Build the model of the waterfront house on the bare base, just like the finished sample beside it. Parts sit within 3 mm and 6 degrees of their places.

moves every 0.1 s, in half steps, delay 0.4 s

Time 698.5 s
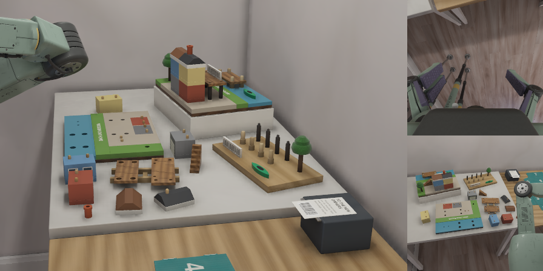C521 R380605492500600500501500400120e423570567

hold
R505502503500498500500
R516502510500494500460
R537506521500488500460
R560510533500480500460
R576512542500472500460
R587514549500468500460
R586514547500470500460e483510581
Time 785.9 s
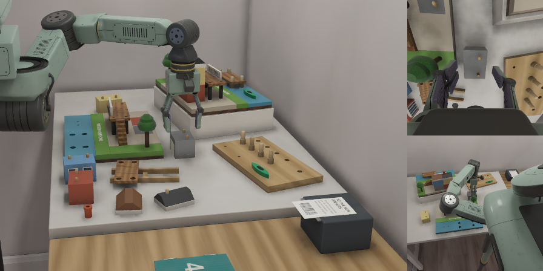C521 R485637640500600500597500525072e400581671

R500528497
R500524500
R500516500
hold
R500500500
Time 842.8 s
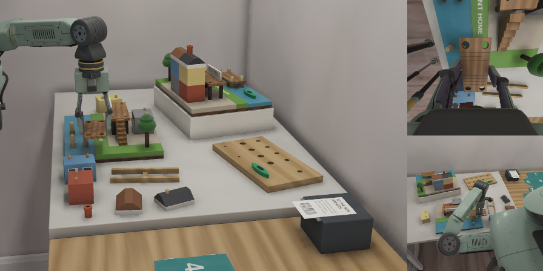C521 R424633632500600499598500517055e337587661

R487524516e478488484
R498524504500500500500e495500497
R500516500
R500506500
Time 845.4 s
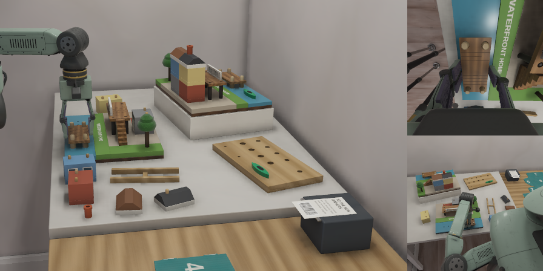C521 R413645647500600500598500521055e323590655

hold
hold
R500500500500500500512
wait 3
R500498500
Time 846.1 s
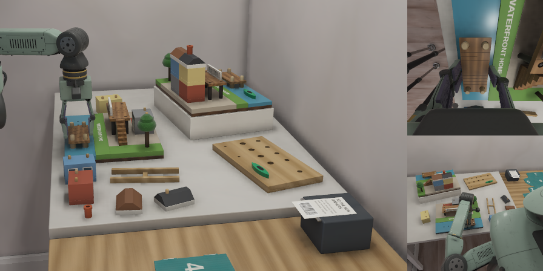C521 R413645647500600500598500521055e323590655

R500488500
R503474497
R513460491
R527456479500498500469
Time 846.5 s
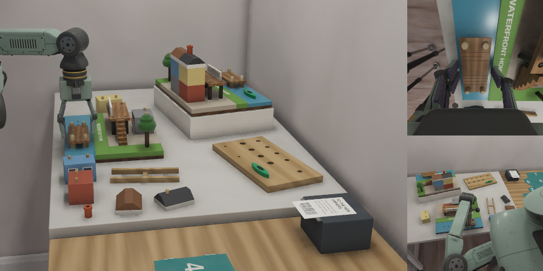C521 R413645647500600500598500521067e323590655

R549470462500496500500
R569488448500496500500
R581498438500496500500
R586500434500494500500
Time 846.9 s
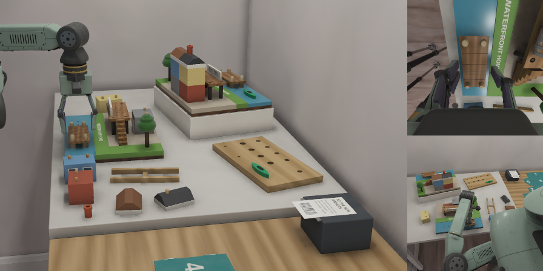C521 R415638646500600500598500521067e326586656

R589500431499494498500
R588502434499494498500e623504520
R590502436499494498500e624510515
R591504437499494498500e621496499
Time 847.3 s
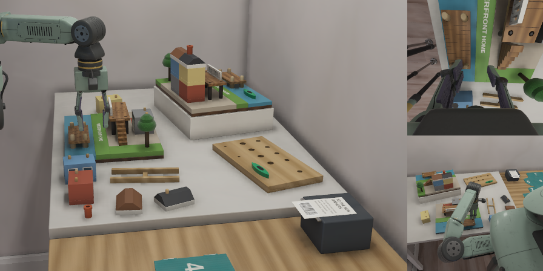C521 R430635634500600500597500524043e347578662

R593502443502496499500e617486486
R599500446502496499500e623512486
R601500452500494497500e617526483
R602502456499494498500e608516472
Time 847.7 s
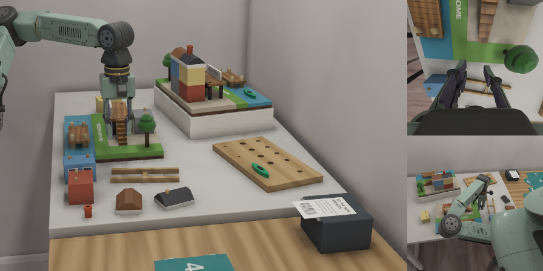C521 R449636621499600500596501529036e373577664

R603502463499494498500e600508463
R604502471500494497500e591504458
R607502476500494497500
R609500480500494497500
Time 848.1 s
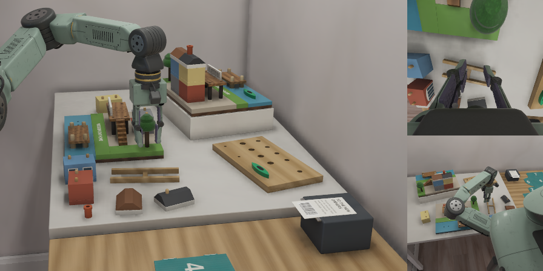C521 R470636610499600500595500532036e399579660

R613502484
R613502487502496499500
R610502489502494499500
R611500488500494497500
